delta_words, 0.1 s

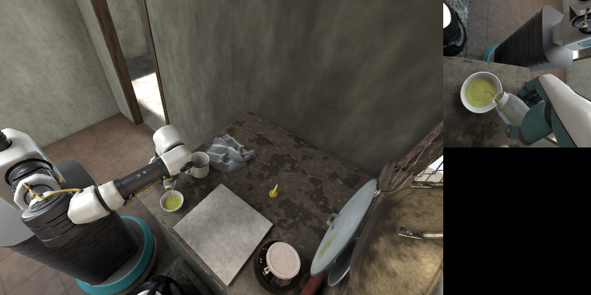R -169 623 424, 30 92 25, -92 35 -17, 38, tips 15 19 124, 21 71 126, 4 73 126, -12 73 122, -28 68 109. Camera 707, 3 72 69, 100 -4 0

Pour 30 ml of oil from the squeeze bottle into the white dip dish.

R right 0 tipnear 1 close 15t500515497i500492499m500495499r499497499l500500500
